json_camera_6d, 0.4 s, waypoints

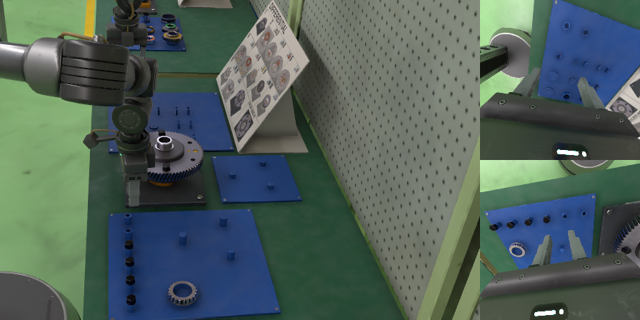R -231 75 1394, -9 83 55, -25 -56 79, 32. L -325 -272 1860, -9 83 55, 97 -4 22, 75. Base. Camera 987, 9 -83 -55
{"right": {"position": [-0.231, 0.075, 1.394], "rotation": [-0.965, 0.066, -0.254, -0.247, -0.557, 0.793], "gripper": 0.032}, "left": {"position": [-0.325, -0.272, 1.860], "rotation": [-0.208, -0.555, 0.805, 0.974, -0.042, 0.223], "gripper": 0.075}, "base": [0.000, 0.000, 0.000]}

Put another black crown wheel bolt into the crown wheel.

{"right": {"position": [-0.240, 0.151, 1.398], "rotation": [-0.765, 0.297, -0.571, -0.638, -0.472, 0.609], "gripper": 0.032}, "left": {"position": [-0.324, -0.272, 1.860], "rotation": [-0.208, -0.555, 0.805, 0.974, -0.041, 0.223], "gripper": 0.075}, "base": [0.000, 0.000, 0.000]}
